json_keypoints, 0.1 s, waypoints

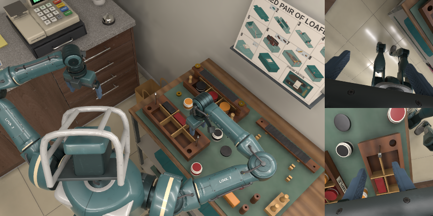R 404 -249 193, 2 0 -100, -81 58 -2, 52. L 356 216 344, 0 0 -100, 0 -100 0, 110. Base. Camera -206 -276 1254, 53 16 -83, 28 -96 0
{"right": {"points": [401.6, -248.9, 312.8, 433.1, -270.2, 193.5, 374.7, -228.4, 192.2]}, "left": {"points": [356.2, 216.6, 464.3, 356.2, 151.5, 344.4, 356.1, 281.5, 344.2]}, "base": [0.0, 0.0, 0.000]}

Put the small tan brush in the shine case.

{"right": {"points": [331.5, -317.6, 293.3, 361.9, -339.1, 173.7, 303.0, -298.2, 172.8]}, "left": {"points": [356.1, 216.5, 464.2, 356.2, 151.4, 344.2, 356.0, 281.4, 344.1]}, "base": [-0.2, 0.0, 0.000]}
